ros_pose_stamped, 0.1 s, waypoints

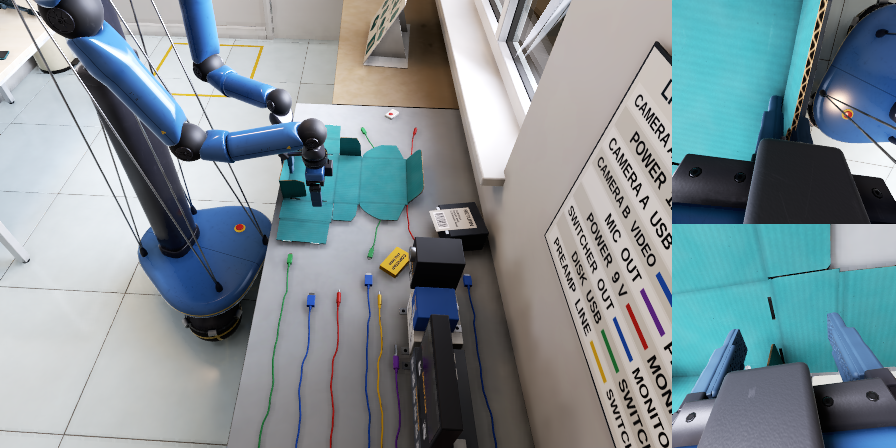R 527 -41 816, 1 11 -99, 25 -96 -10, 84. L 382 72 764, 14 -19 -97, -97 -24 -9, 7. Base. Camera 860 -898 1720, -20 62 -75, 95 32 1
right_pose: {position: {x: 0.5268, y: -0.0405, z: 0.8156}, orientation: {x: -0.990, y: -0.128, z: -0.013, w: 0.054}}
right_gripper: {position: 0.0842}
left_pose: {position: {x: 0.3823, y: 0.0716, z: 0.7639}, orientation: {x: 0.780, y: -0.614, z: 0.113, w: 0.031}}
left_gripper: {position: 0.0070}
base: {forward: 0.0000, left: 0.0000, turn_left: 0.000}

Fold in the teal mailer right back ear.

right_pose: {position: {x: 0.5902, y: -0.0518, z: 0.8135}, orientation: {x: -0.975, y: -0.127, z: 0.016, w: 0.180}}
right_gripper: {position: 0.0810}
left_pose: {position: {x: 0.3820, y: 0.0713, z: 0.7925}, orientation: {x: 0.776, y: -0.614, z: 0.146, w: 0.010}}
left_gripper: {position: 0.0003}
base: {forward: -0.0002, left: 0.0000, turn_left: 0.001}
